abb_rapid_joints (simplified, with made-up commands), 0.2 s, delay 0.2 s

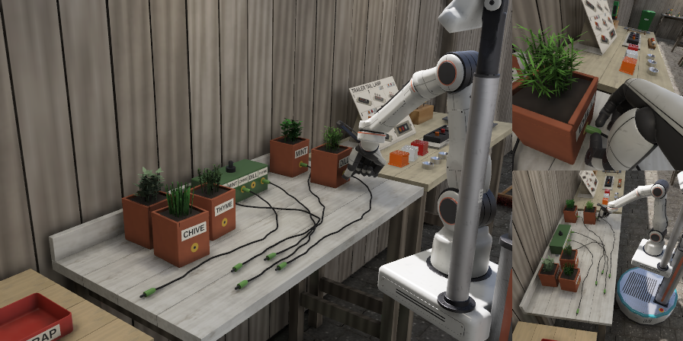R joints 5 5 126 -75 28 124, 641 -106 883, 42 17 -89, 37 -93 -1, 4, tips 24 47 155, 25 83 157, 9 61 105, -14 57 94, -30 56 84. Torso joints 410. Base. Camera -813 1206 1573, 80 -50 -33, -53 -85 0
MoveAbsJ [4.7,5.4,125.6,-74.6,27.8,123.8], v10, fine, tool0;
g_MoveTo 3.7;
Set_thumb [24.2,47.3,154.8];
Set_index [25.3,83.3,157.1];
Set_middle [9.2,61.2,104.8];
Set_ring [-14.0,57.1,93.6];
Set_little [-30.3,55.6,84.4];
Set_torso [409.7];
Set_base [0.0,0.0,0.0];

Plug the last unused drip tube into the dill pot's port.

g_MoveTo 1.6;
Set_thumb [24.1,45.1,154.6];
Set_index [26.0,74.0,157.2];
Set_middle [9.1,61.4,105.1];
Set_ring [-14.1,56.8,93.4];
Set_little [-29.8,55.6,84.4];
Set_base [0.1,0.0,0.0];
